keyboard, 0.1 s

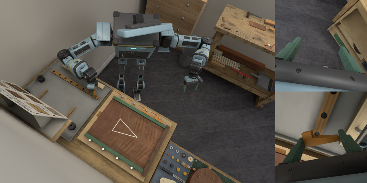R -254 1171 627, -5 100 -6, -6 6 100, 79. L 522 1129 644, 8 90 -42, -98 0 -20, 90. Base. Camera 1267, 8 88 47, 100 -9 0

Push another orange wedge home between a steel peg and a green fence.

R> d19 r1 s5 i1 e7 l1 x10
